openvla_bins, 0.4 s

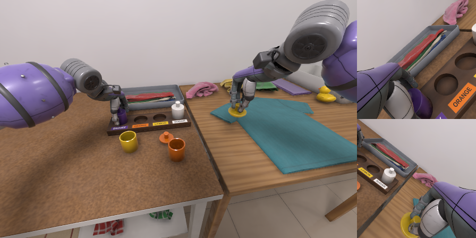R 175 -39 424, 0 80 60, -24 -59 78, 8, tips 15 34 124, 22 57 126, 4 56 125, -12 51 122. L -223 -13 565, 0 80 59, -6 59 -80, 72, tips 15 -3 124, 21 -90 126, 4 -90 125, -13 -91 121. Base. Head -11 35. Camera 367, 0 -81 -58

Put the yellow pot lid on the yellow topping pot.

128 128 128 128 128 128 0 128 128 128 128 128 128 128 128 128 128 128 128 128 127 126 128 128 128 193 128 128 128 128 128 128 128 128 128 128 128 128 128 128 128 128 128
